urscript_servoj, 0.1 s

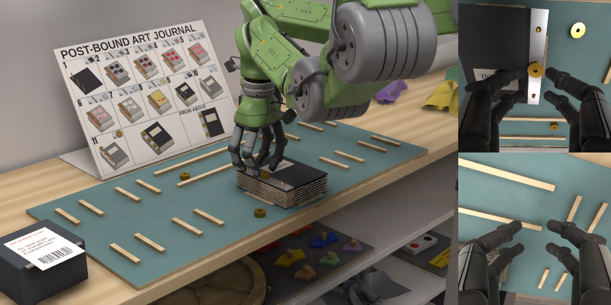R joints -11 4 59 30 143 114 -133, 560 -108 84, 0 0 -100, 27 -96 0, 32, tips 18 -24 147, 18 24 146, -18 24 146, -18 -24 147. L joints -25 -31 73 55 39 -118 -24, 414 45 72, 2 0 -100, -1 100 0, 28, tips 19 21 147, 18 -23 147, -18 -21 147, -18 22 147. Torso joints 760. Base. Camera -495 939 626, 69 -62 -38, -67 -74 -2
servoj([-0.1854, 0.0751, 1.0352, 0.5168, 2.4883, 1.9863, -2.3135]) # right
rq_move(191) # right
set_thumb([0.018, -0.024, 0.147]) # right
set_index([0.018, 0.024, 0.146]) # right
set_middle([-0.018, 0.024, 0.146]) # right
set_ring([-0.018, -0.024, 0.147]) # right
servoj([-0.4392, -0.5409, 1.2815, 0.9561, 0.6855, -2.0660, -0.4251]) # left
rq_move(199) # left
set_thumb([0.019, 0.021, 0.147]) # left
set_index([0.018, -0.023, 0.147]) # left
set_middle([-0.018, -0.021, 0.147]) # left
set_ring([-0.018, 0.022, 0.147]) # left
set_torso([0.760])
set_base([0.000, 0.000, 0.0000])

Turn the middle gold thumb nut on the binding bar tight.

servoj([-0.1857, 0.0714, 1.0382, 0.5188, 2.4877, 1.9877, -2.3140]) # right
set_thumb([0.019, -0.024, 0.147]) # right
servoj([-0.4621, -0.6131, 1.3102, 0.9967, 0.6048, -1.9990, -0.1808]) # left
rq_move(202) # left
set_index([0.018, -0.022, 0.147]) # left
set_middle([-0.018, -0.022, 0.146]) # left
set_base([0.000, 0.000, -0.0004])
